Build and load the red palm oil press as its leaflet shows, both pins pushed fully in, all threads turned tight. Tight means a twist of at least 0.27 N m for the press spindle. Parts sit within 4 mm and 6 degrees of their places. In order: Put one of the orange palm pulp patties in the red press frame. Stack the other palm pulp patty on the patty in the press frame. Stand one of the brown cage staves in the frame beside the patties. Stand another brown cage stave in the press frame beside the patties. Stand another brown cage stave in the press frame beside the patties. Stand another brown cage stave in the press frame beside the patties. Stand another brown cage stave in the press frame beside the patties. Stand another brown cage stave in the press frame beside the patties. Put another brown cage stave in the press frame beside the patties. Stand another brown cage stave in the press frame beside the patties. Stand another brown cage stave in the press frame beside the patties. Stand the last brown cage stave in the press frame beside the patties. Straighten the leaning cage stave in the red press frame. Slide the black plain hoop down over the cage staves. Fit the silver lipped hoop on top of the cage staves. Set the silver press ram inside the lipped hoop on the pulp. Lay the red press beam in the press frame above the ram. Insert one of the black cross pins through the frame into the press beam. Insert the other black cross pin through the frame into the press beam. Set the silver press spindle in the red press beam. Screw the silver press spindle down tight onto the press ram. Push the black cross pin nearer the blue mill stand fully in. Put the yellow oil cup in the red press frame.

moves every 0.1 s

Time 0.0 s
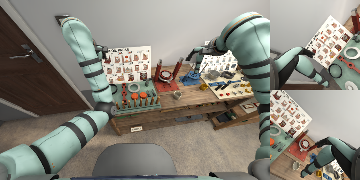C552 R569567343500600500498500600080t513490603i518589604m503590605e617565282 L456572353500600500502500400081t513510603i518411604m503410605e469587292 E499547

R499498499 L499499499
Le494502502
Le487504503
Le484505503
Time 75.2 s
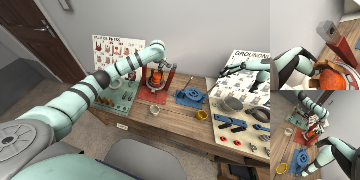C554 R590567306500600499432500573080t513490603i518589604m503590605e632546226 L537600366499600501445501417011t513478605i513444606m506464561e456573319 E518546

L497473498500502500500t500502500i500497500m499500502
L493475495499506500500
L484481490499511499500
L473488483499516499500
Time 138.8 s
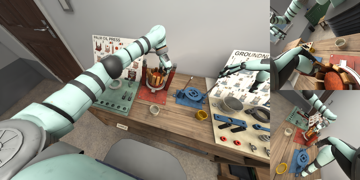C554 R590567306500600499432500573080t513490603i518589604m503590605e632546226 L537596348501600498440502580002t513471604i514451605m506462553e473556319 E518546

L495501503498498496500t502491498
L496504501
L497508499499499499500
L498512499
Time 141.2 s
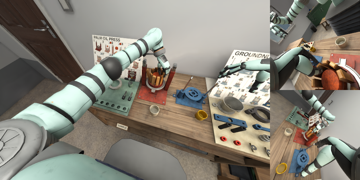C554 R590567306500600499432500573080t513490603i518589604m503590605e632546226 L536597350504600497437505578011t513478605i513444606m506465561e472558319 E518546

L495480499503483501500
L493487500504475501500m500499501
L493492501504472501500m500499501
L493494502504471501500
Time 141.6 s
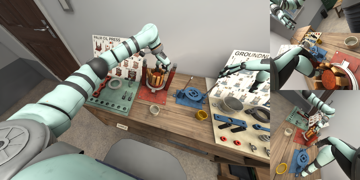C554 R590567306500600499432500573080t513490603i518589604m503590605e633546226 L534592350501600504413499549017t513481605i513440606m505464562e457560322 E518546

L492496502505470501500
L492497503505470501500
L491497503505471500500
L491498504505471501500
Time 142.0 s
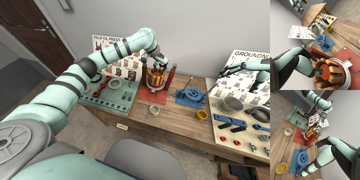C554 R590567306500600499432500573080t513490603i518589604m503590605e632546226 L530591352495599512400495504017t513481605i513440606m505463562e444560323 E518546

L491499504505471501500
L491499505505471501500
L490500505505471501500
L490500505505471501500
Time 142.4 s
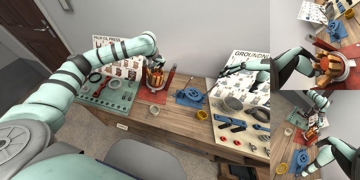C554 R590567306500600499432500573080t513490603i518589604m503590605e633546226 L526592355487598516409494460017t513481605i513440606m505463562e439557324 E518546

L490500505505471501500
L490501506505470501500
L489502506505470502500
L489501506505471502500
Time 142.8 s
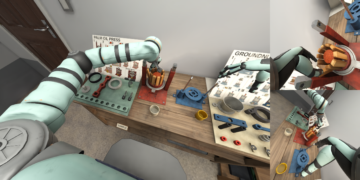C554 R590567306500600499432500573080t513490603i518589604m503590605e633546226 L521593358478596515436497423017t513481605i513440606m505463562e441554324 E518546

L490501505505471502500
L490501505505473501500
L492501504504479501500
L495500502502486501500
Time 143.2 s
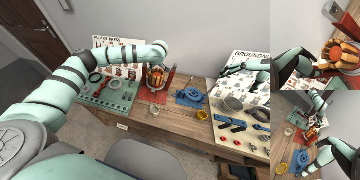C554 R590567306500600499432500573080t513490603i518589604m503590605e632546226 L518594361471595512467502405017t513481605i513440606m505463562e447552325 E518546

L497499500
hold
hold
hold
hold
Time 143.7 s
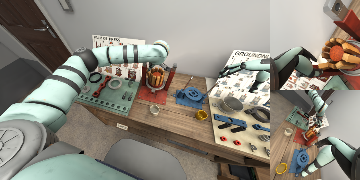C554 R590567306500600499432500573080t513490603i518589604m503590605e632546226 L518594361471595511470502405017t513481605i513440606m505463562e448551325 E518546

L497502500t500502500i500499500
L495505501
L494506501500499500500
L495505501
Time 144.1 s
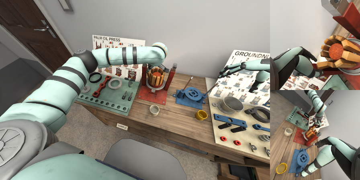C554 R590567306500600499432500573080t513490603i518589604m503590605e632546226 L516597361470595511471502404019t513483605i513439606m505463562e447553325 E518546

L496504501
L497503500
L498502499
L498500499
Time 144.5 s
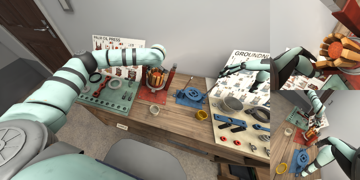C554 R590567306500600499432500573080t513490603i518589604m503590605e632546226 L515599362470595511471502404020t513483605i513439606m505463562e447554324 E518546

hold
Lt500496500i500505500
Lt500494500i500507500
Lt500494500i500507500
Lt500494500i500508500
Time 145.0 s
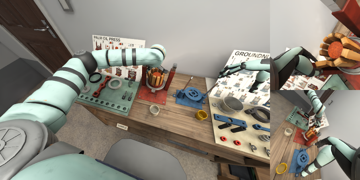C554 R590567306500600499432500573080t513490603i518589604m503590605e632546226 L515599362470595511471502404012t513479605i513444606m505463562e447554324 E518546

Lt500495500i501508500
Lt500495500i501508500
Lt500497499i501505498
Lt501492497i501510496m500500499
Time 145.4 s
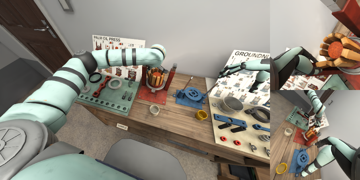C554 R590567306500600499432500573080t513490603i518589604m503590605e632546226 L515598362470595511471502404008t513476605i513449607m505463562e447554325 E518546

Lt501486495i502514494m500500497
Lt501484495i502514495
L500498499m500500497
L504497498502500505500m500500497
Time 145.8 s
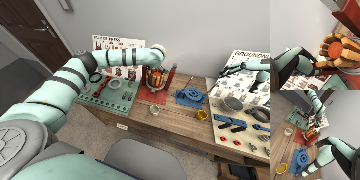C554 R590567306500600499432500573080t513490603i518589604m503590605e632546226 L515599362470595511471502404006t513476604i513450606m505463559e447554324 E518546

L507497496503500510500
L510498496504500512500
L510498496504500512500m500500497
L509498496504500512500
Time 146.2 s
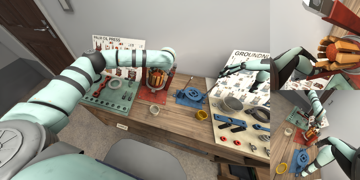C554 R590567306500600499432500573080t513490603i518589604m503590605e632546226 L519598361455588515471501404006t513475604i513450606m505463557e457552324 E518546

L508499496503500511500
L504498498502500506500m500500498
hold
L499499499
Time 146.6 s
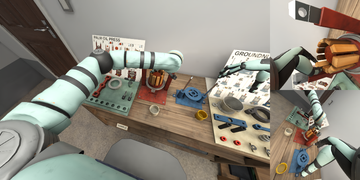C554 R590567306500600499432500573080t513490603i518589604m503590605e632546226 L521598360445582518471501404006t513475604i513450606m505463554e464552322 E518546

hold
hold
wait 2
L498499499
Lt501489497i502511496m500499499
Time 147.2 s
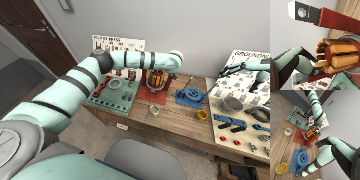C554 R590567306500600499432500573080t513490603i518589604m503590605e632546226 L522598360446582518470501404006t513475604i513450606m505463554e464552322 E518546

Lt501496499i501504499m500500499
L499499499t500501500i500499500m500501500
Lt500501500i500499500m500501501
Lt500502500i500498500
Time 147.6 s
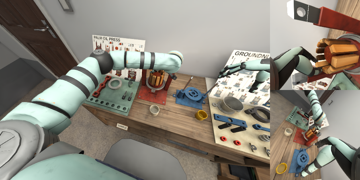C554 R590567306500600499432500573080t513490603i518589604m503590605e632546226 L522598360446582518470501404009t513477604i513448606m505463554e464552322 E518546

Lt500502500i500498500
Lt500506500i499493500m500500501
Lt500506500i499494499m500499503
Lt500506500m500500503
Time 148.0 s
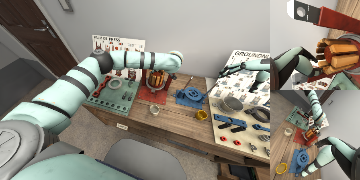C554 R590567306500600499432500573080t513490603i518589604m503590605e632546226 L522598360446582518470501404014t512480604i513443606m505463555e464552322 E518546

Lt501505500
Lt501505500m500502504
hold
Li500501500m500501503
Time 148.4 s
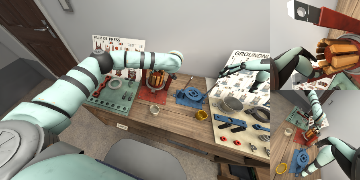C554 R590567306500600499432500573080t513490603i518589604m503590605e632546226 L522598360446582518470501404018t511483604i512441605m505465559e464552322 E518546

Lt502502500m500500502
hold
Lt500497500
Lt500494500m500499501
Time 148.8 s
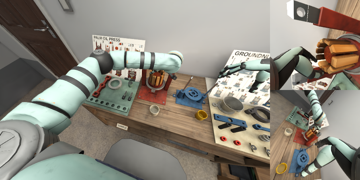C554 R590567306500600499432500573080t513490603i518589604m503590605e632546226 L522599360446582518470501404019t513485604i512442605m505465561e464552322 E518546

hold
hold
L504487497m500499501
L508477495
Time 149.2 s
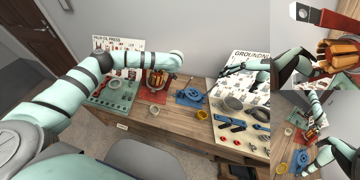C554 R590567306500600499432500573080t513490603i518589604m503590605e632546226 L523596360446582518470501404014t513480604i512442605m506464562e465551322 E518546

L503477491499502499500
L494482487498504497500
L480487482497504495500
L466494477496505494500
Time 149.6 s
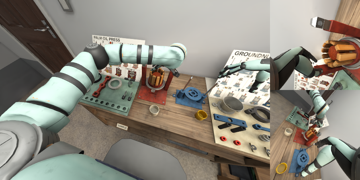C554 R590567306499600499432500573080t513490603i518589604m503590605e632546226 L520589354450585518466500406014t513479604i512442605m506463562e458547324 E518546

L456501480496506494500
L452507486495505495500
L450511495495505495500e441516495
L450514504495505495500
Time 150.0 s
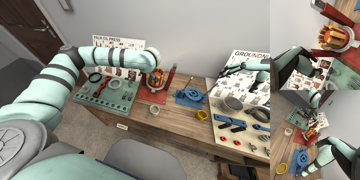C554 R590567306500600500432500573080t513490603i518589604m503590605e633546226 L501592348460590517457498410014t513479604i512442605m506463562e433550324 E518546

L451515511496505495500
L452515514496505495500
L452515516496505495500
L453516516496505495500
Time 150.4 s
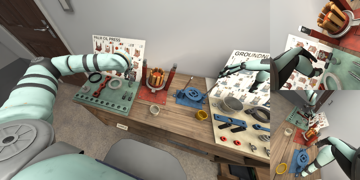C554 R591567306500600500432500573080t513490603i518589604m503590605e633546226 L480599354469594514449497414014t513479604i512442605m506463562e408554315 E518546

L453516517497505495500
L454515517497505495500
L454515517497505495500
L454516517496505495500
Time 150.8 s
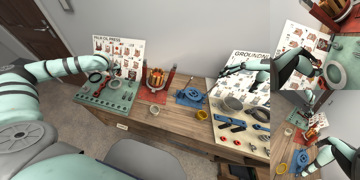C554 R591567306500600500432500573080t513490603i518589604m503590605e633546226 L460607362477597512443496418014t513479604i512442605m506463562e392552302 E518546

L454516517496505494500
L455515517497505494500
L455515517497505495500
L455515517497505495500
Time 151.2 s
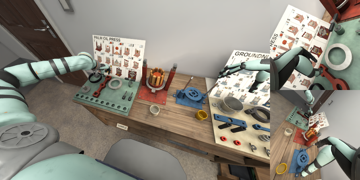C554 R591567306500600499432500573080t513490603i518589604m503590605e633546226 L442614368485599508437496423014t513479604i512442605m506463562e385549295 E518546

L455515518497505495500
L455516517497505495500
L455516517497505495500
L457515517497505495500
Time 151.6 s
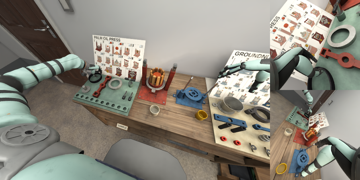C554 R591567306500600499432500573080t513490603i518589604m503590605e633546226 L419623377495600502430498428014t513479604i512442605m506463562e385556294 E518546

L464512513498505496500
L474509509499503498500
L487504504
L497499500500501500500
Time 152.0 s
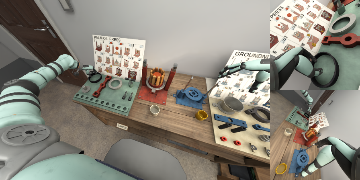C554 R591567306500600499432500573080t513490603i518589604m503590605e633546226 L408627382500600500427500431014t513479604i512442605m506463562e390564297 E518546

hold
hold
hold
hold
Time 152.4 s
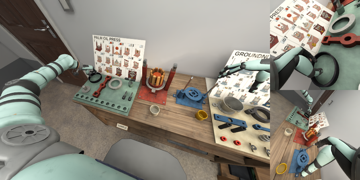C554 R591567306500600499432500573080t513490603i518589604m503590605e633546226 L408627382500600500427500432014t513479604i512442605m506463562e390564298 E518546

L501499499
L502498499
L502498499
hold
hold
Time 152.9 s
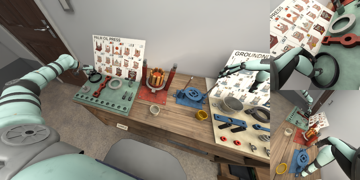C554 R591567306500600499432500573080t513490603i518589604m503590605e633546226 L408627382500600500427500432014t513479604i512442605m506463562e390564298 E518546

hold
Lt500505501i500493500m499499503
Lt499521501i500476498m499492517
Lt498537496i501462493m497464534
Lt498543487i502460487m499438528
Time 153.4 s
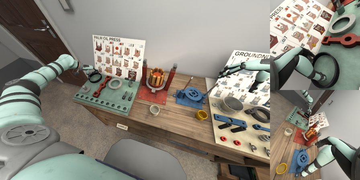C554 R591567306500600499432500573080t513490603i518589604m503590605e633546226 L408627382500600500427500432061t512504605i515413602m505448589e390564298 E518546

Lt500534484i503470486m501439514
Lt499519487i503483490m499455496
Lt502508494
Lt502503497m499490496
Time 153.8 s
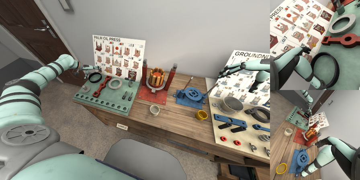C554 R591567306500600499432500573080t513490603i518589604m503590605e633546226 L408627382500600500427500432081t512530590i517391590m504392592e390564298 E518546

L500499499t502499501i501502502m500500502
L500505499t500496503i500505504m500504504
L500513499i500505504
L500516499t500496503i500505504m500505503
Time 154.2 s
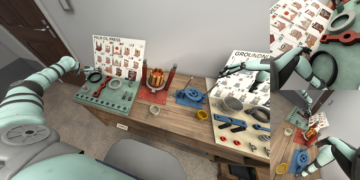C554 R591567306500600499432500573080t513490603i518589604m503590605e633546226 L408632382500600500427500432081t513527593i518395594m504395595e391566298 E518546

L500515499i500504503m500503502
L500509499t500498502
Lt500498502i500501501
Lt500500499i500502501
Lt500498501i500504502m500502501
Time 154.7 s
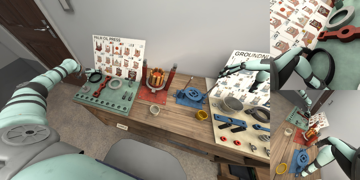C554 R591567306500600499432500573080t513490603i518589604m503590605e633546226 L408636382500600500427500432081t513525594i517398596m504397597e393569299 E518546

Lt500495502i500506503m500504502
Lt500495503
L500498498m500502501
L500498498
L500497499t500497502i500505503m500501501
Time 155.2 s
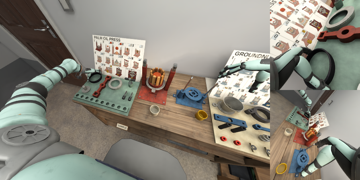C554 R591567306500600499432500573080t513490603i518589604m503590605e633546226 L408635382500600500427500432081t513522596i518400597m504401599e393569299 E518546

Lt500495502i500507503m500503501
L500497499t500494503i500508504m500504502
L500496499t500493503i499509504m500504502
Lt500492504i499509504m500504502
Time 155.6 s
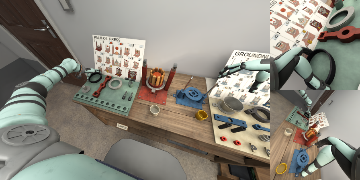C554 R591567306500600499432500573080t513490603i518589604m503590605e633546226 L408635382500600500427500432081t513521597i518402599m504403600e393569299 E518546

L500495498t500490504i499510504m500504502
L501495498t500489505i499510504m500505502
L501495499t499488504i499511504
L500494499t499487505i499512504m500506501
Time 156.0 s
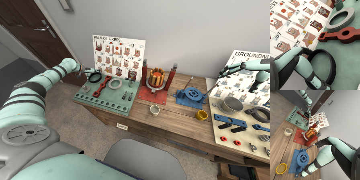C554 R591567306500600499432500573080t513490603i518589604m503590605e633546226 L408634382500600500427500432081t513520598i518403600m504404602e392568299 E518546

L500493499t499486505
L501487498t500485505i499513504m500506501
L503478498t500484505m500506501
L509472495501498500500t500483506i499514505m500507502e489480495
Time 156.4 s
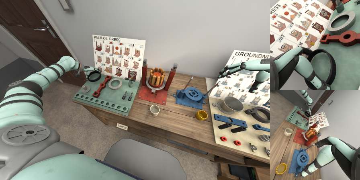C554 R591567306500600499432500573080t513490603i518589604m503590605e633546226 L409629382500600500427500432081t513520598i518404600m503404601e390565298 E518546

L517471490500496500500t500482506e486475492
L528473484500495500500i499515505e487474491
L538476480500494500500t500483505i499513504m501506501e490474493
L544478478500494499500t500485505i499511504m501505501e494476495
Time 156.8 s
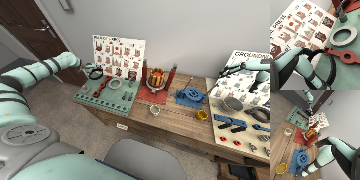C554 R591567306500600499432500573080t513490603i518589604m503590605e633546226 L420618376499600500432500426081t513520598i518404600m503405602e384553293 E518546

L546481477500495499500t499487504i499510503
L546482477500495499500t499489504m501505501
L546483477499495499500t499490504i499509504
L545483477499495500500i499510504
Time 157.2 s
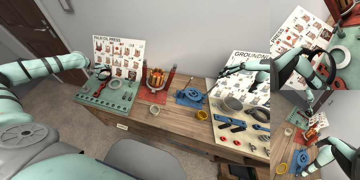C554 R591568306500600499432500573080t513490603i518589604m503590605e633546227 L438612368499600501438500422081t513520598i518404600m504404602e384545293 E518546

L545484477500495500500
L546484477500495499500t499490503i499509503m500504501
L546484476500495499500t500492503i499508503
L546484477500494499500i499507503
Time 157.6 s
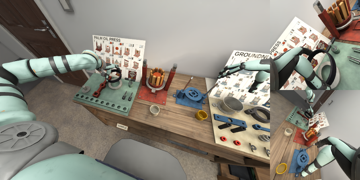C554 R591568306500600499432500573080t513490603i518589604m503590605e633546226 L461605357499600500445500417081t513520598i518403600m504404602e387546298 E518546

L546484477500494499500i499509503
L546484477499495500500
L545485477499495500500t499493502i500509503
L545485478500495499500
